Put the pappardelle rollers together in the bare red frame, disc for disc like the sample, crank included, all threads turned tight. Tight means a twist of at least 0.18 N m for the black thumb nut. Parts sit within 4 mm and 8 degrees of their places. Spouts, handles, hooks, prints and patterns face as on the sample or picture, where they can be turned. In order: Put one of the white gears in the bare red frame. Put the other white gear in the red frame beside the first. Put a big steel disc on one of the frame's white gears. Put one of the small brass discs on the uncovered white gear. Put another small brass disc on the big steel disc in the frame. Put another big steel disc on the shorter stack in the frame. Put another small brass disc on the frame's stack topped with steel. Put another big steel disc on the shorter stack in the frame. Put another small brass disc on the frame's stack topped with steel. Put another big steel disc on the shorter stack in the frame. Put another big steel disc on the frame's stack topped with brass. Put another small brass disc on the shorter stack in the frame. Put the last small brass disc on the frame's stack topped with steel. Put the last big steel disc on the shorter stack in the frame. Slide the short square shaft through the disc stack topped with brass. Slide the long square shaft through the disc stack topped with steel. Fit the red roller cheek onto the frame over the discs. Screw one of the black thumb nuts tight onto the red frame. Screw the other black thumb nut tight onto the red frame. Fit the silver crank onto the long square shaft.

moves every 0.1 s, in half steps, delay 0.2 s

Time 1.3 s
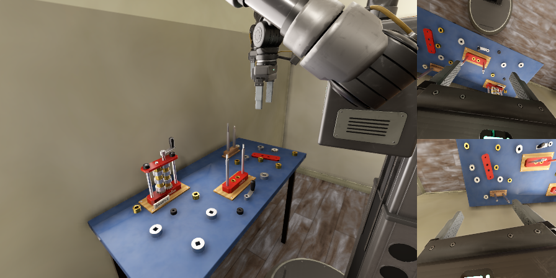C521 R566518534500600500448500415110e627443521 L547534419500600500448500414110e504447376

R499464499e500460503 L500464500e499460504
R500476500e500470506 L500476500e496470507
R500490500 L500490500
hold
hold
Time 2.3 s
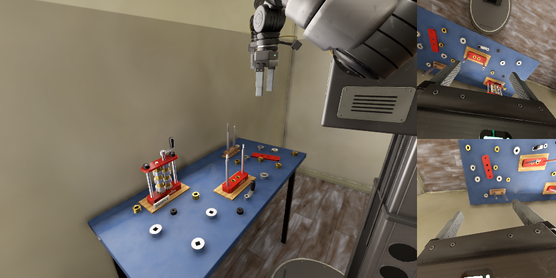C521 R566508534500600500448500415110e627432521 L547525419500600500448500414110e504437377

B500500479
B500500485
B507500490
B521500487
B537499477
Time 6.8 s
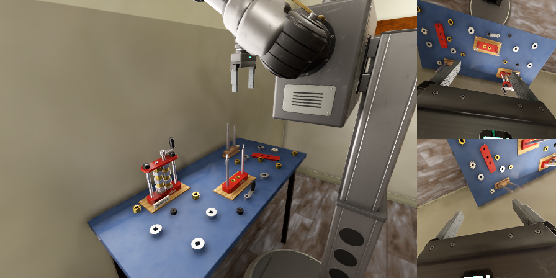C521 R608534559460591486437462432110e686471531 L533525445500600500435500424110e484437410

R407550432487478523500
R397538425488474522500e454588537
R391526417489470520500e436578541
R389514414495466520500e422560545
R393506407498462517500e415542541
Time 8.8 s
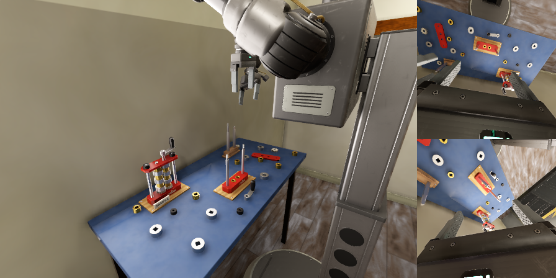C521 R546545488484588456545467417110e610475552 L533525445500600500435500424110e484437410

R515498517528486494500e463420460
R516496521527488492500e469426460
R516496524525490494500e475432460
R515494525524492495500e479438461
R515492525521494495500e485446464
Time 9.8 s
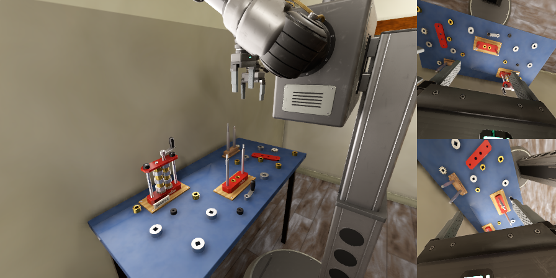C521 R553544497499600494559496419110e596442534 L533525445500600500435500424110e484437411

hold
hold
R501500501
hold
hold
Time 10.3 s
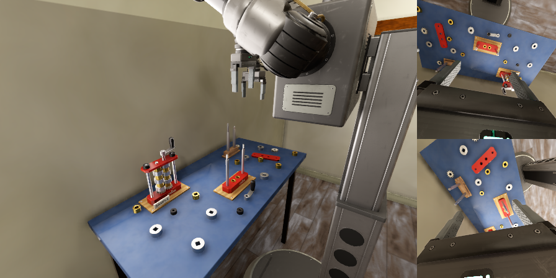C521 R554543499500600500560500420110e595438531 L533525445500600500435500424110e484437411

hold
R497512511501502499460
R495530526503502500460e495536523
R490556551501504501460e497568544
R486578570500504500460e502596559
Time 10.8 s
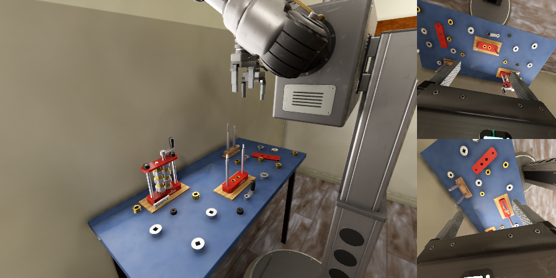C521 R554544501500600500559500420110e595438532 L533525445500600500435500424110e484437411

R484594587500506500469e503606558
R484602590501504499500e504610551
R486604591503504497500e503606541
R486602588504504496500e499596530
R483600591506506497500e498600523
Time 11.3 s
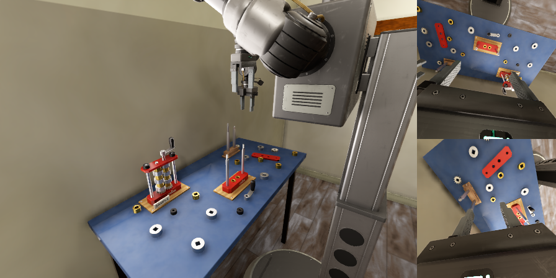C521 R551565520501600500557500418059e595460544 L533525445500600500435500424110e484437411

R483600591506508497500e492592514
R484600595504510496500e480580503
R482600595504508496500e474576498
R481604590e474590495
R484608578504498498500
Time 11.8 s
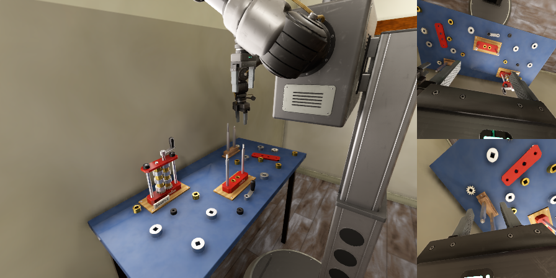C521 R547590542506600503551499414059e593484549 L533525445500600500435500424110e484437411

R489618561503490500500
R490620543503482503500e472600477
R495606523503484503500
R497584511501488501500
R494552503501494501500
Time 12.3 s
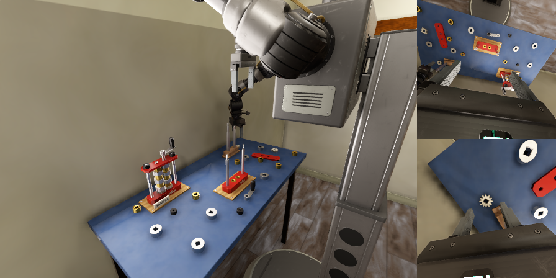C521 R545621559507600504557500418059e585511544 L533525445500600500435500424110e484437410

R497530500
R497512500
hold
hold
hold
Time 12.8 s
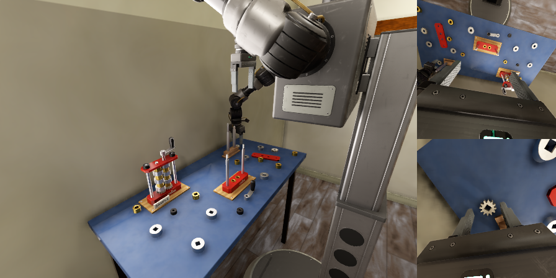C521 R544629559507600505560500420059e583518541 L533525445500600500435500424110e484437411

hold
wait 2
R497504497
R496508493
R494516492
R494520495
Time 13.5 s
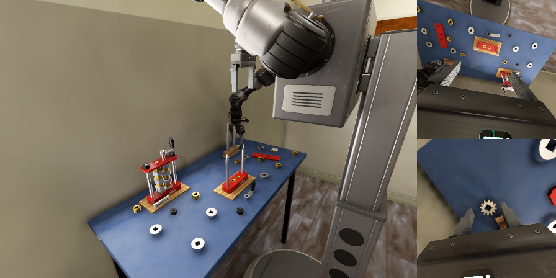C521 R544630559506600505560500420059e583518541 L533525445500600500435500424110e484437411

R497524497
R499522499
R500518500
R500512500
R501506499
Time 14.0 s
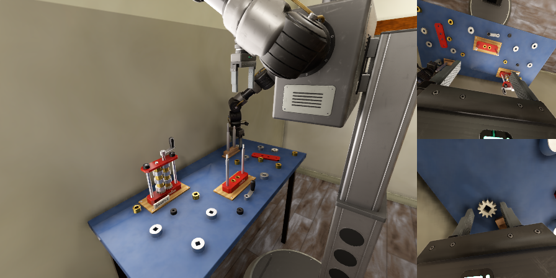C521 R543635558506600505560500420059e581522538 L533525445500600500435500424110e484437410

hold
hold
hold
R500500500500500500471
hold
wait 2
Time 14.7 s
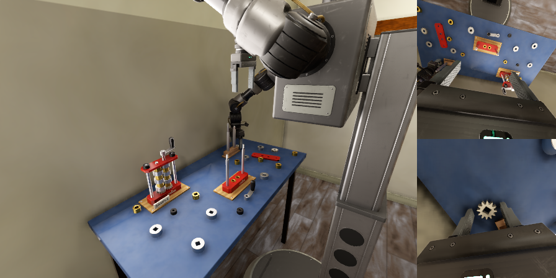C521 R543636558506600505560500420059e580524537 L533525445500600500435500424110e484437410

hold
hold
R500490500 L493506496500498500500
R500474500 L481514488500494500500
R510446498500506500500 L460532476500486500500
R525416494500514500500 L434552462500476500500
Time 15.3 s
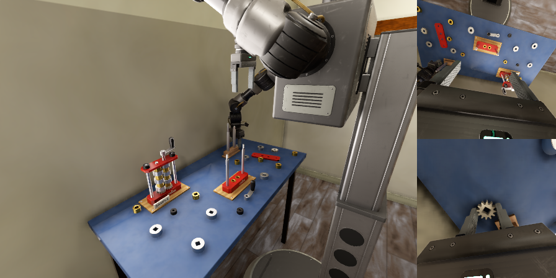C521 R543635558506600505560500420040e581523538 L533525445500600500436500423110e484437410

R540396480500524500500e561418552 L415568450500470500500
R551394458497532500500e568420548 L405576443500466500500
R542410429497532500500 L401580442500466500500
R523434406499526499500 L401580442500466500500e436562423
R498458391499518499500 L402580443500466500500e448548418
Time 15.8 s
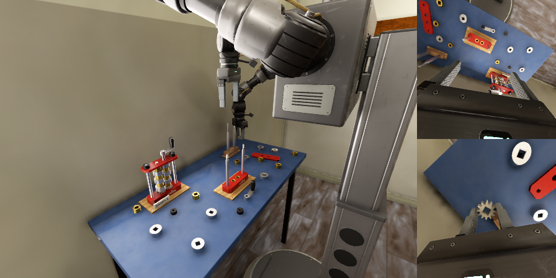C521 R550616554506600505547501412040e593507548 L516538436500600500452500412110e469448402

R480478385499512499500 L402578443501466501500e452552414
R467490384499508499500 L408572449500468503500
R457498380 L424560456499474501500
R453502381499502499500 L447542469500480500500
R449506385499502499500e414520449 L468524481501488501500
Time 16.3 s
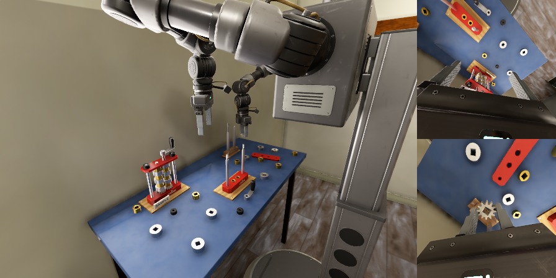C521 R550605529507600503533501406040e591503548 L492558422500600500480500402110e454463381

R443510386e409520439 L486512492
R439512384500504500500e406522428
R436514382e407526418
R433514379499504501500e411526411
R440518380e421528406
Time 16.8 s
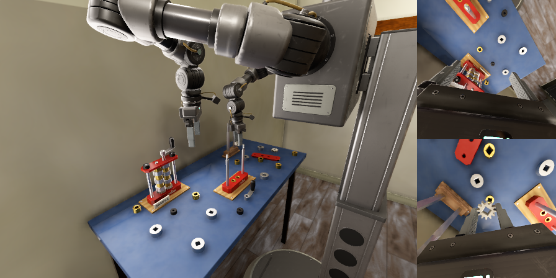C521 R536607500508600503531500405040e569509534 L484565417500600500490500401110e451470373

R450520381e429530403
R473520381e435518403
R502524378501498501500e447512411
R527526390500496500500e464518427
R540528417500494500500
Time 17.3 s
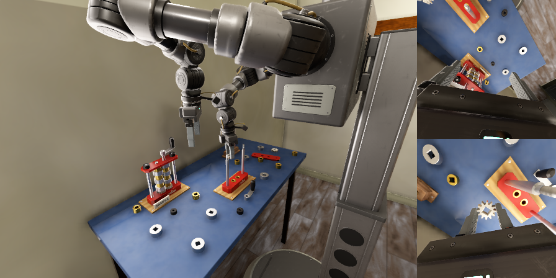C521 R522612470508600502529500404040e549515511 L484565417500600500490500401110e451470373

R537526452
R523524478
R507516496
hold
hold
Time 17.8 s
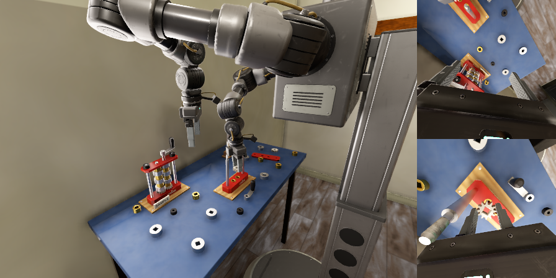C521 R529618452507600503532501405040e544521498 L484564417500600500489500401110e451470373

hold
hold
R501500501
hold
hold
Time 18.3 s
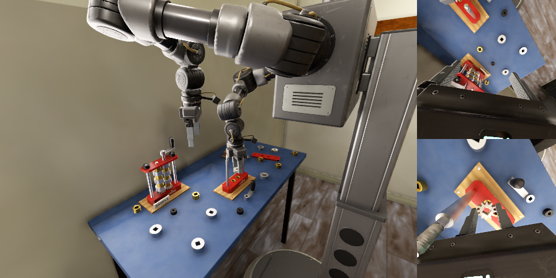C521 R529619451508600503532500405040e544521498 L484564417500600500489500401110e451470373

hold
R500512500
R501526501500498500500
R503534500
R499530499
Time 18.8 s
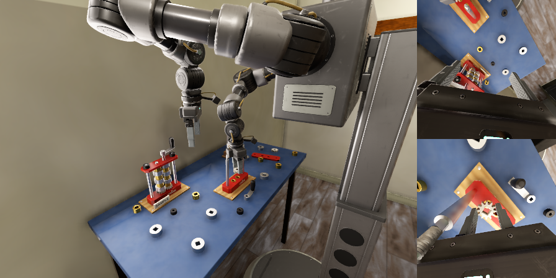C521 R529621452508600503533500405040e544522498 L484564417500600500490500401110e451470373

R498522496
R499514499
R500508500
R500506500
hold
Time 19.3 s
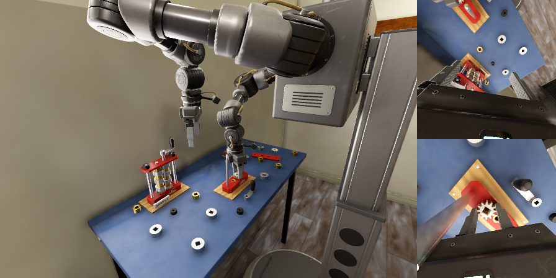C521 R529627451508600503533500406040e545526496 L484564417500600500489500401110e451470373

hold
R500502500500500500518
hold
hold
hold
hold
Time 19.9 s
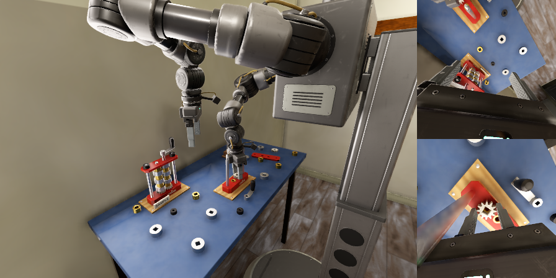C521 R529627451508600503533501406050e545527496 L484564417500600500489500401110e451470373

hold
R501490499
R500474500
R499446501500496500500
R500412503500486500500e485432519
R507396510500468500500e484414523
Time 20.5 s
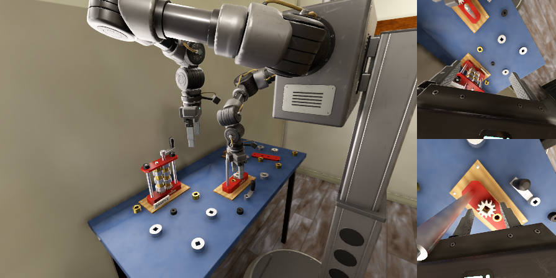C521 R529624451508600503533501406058e545526497 L484564417500600500489500401110e451470373

R516402524500448500500
R534430543499438499500
R553462564499436499500e521444559
R569492579500442500500e533462567
R577510587500450500500
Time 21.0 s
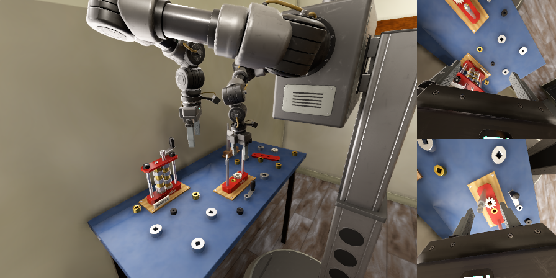C521 R534603457506600505565500424058e544508504 L484565417500600500490500401110e451470373

R580520590501458499500
R583526592501460499500
R586530595500460500500
R588532597500458500500
R586532598500456500500e626532594
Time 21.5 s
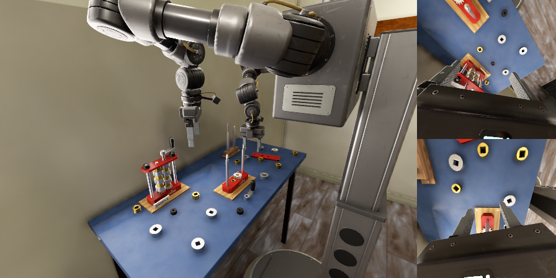C521 R553606479503600507590500457058e556505523 L484565417500600500489500401110e451470373

R584532601500454500500e651538590
R584532601500454500500e669536580
R584532604503450500500e683530568
R584530604503450500500
R584530604500450500500
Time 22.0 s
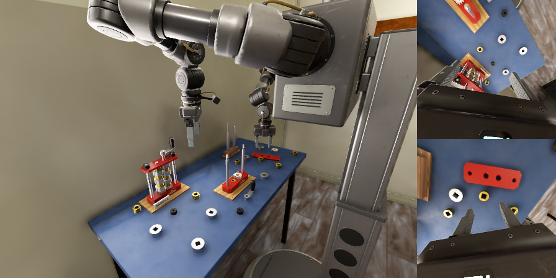C521 R574614504500600508600500494058e589513546 L484564417500600500489500401110e451470373

R584530601500452500500
R583532598500452500500e658496501
R572532587501458501500
R557532568501468501500
R535528544501478501500
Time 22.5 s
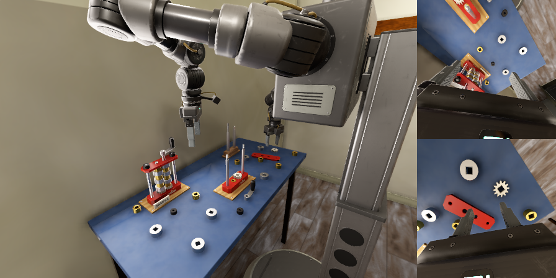C521 R595622529498600507594500534058e632513553 L484565417500600500490500401110e451470373

R516524521
R503516506500496500500
hold
hold
R501500499
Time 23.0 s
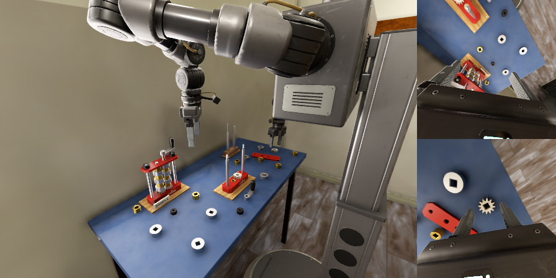C521 R602628537496600507589500546058e645514551 L484565417500600500490500401110e451470373

hold
hold
hold
R501512499
R501526499
R501532499
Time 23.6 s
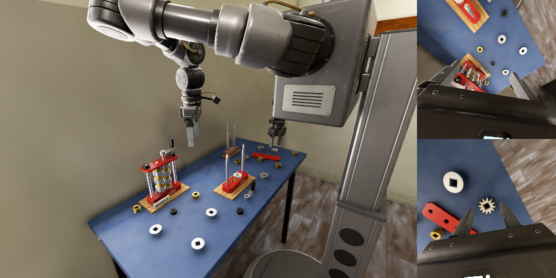C521 R602629537496600507589500546058e644514551 L484564417500600500489500401110e451470373

R500530500
R499522499
R499514499
R500506500
hold
